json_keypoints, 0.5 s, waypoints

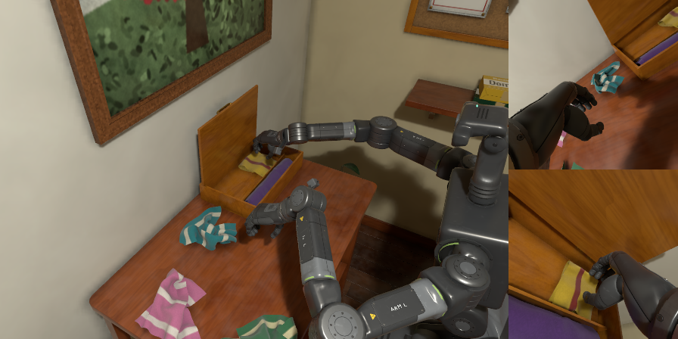R 787 -209 91, 27 -15 -95, 96 -8 28, 35, tips 15 21 124, 21 72 125, 4 72 125, -13 73 122, -28 75 109. L 559 221 162, 9 0 -100, -100 0 -9, 37, tips 15 -21 124, 21 -73 125, 4 -73 125, -13 -73 122, -27 -75 109. Camera 237 894 982, 37 -69 -62, -88 -47 0
{"right": {"points": [754.5, -190.2, 205.4, 760.4, -206.5, 83.5, 813.2, -211.0, 99.1], "thumb": [14.7, 21.5, 124.4], "index": [21.0, 71.7, 125.3], "middle": [4.2, 71.9, 124.9], "ring": [-12.9, 72.9, 122.0], "little": [-28.0, 74.6, 109.2]}, "left": {"points": [548.0, 220.7, 281.4, 531.0, 220.7, 159.3, 587.4, 220.8, 164.6], "thumb": [15.3, -21.0, 124.1], "index": [20.9, -72.7, 124.9], "middle": [3.8, -72.6, 125.1], "ring": [-12.5, -73.4, 121.8], "little": [-27.5, -75.1, 109.1]}}

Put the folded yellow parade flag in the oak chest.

{"right": {"points": [774.0, -223.9, 177.4, 760.8, -223.8, 55.0, 815.7, -225.7, 61.6], "thumb": [14.9, 21.2, 124.4], "middle": [4.2, 72.0, 124.9], "ring": [-12.8, 72.9, 121.9], "little": [-28.0, 74.8, 109.2]}, "left": {"points": [548.0, 220.6, 281.4, 531.1, 220.6, 159.3, 587.4, 220.7, 164.6], "thumb": [15.4, -21.3, 124.1], "index": [20.9, -72.8, 124.9], "middle": [3.9, -72.2, 125.0], "ring": [-12.5, -73.5, 121.8], "little": [-27.4, -74.8, 109.1]}}
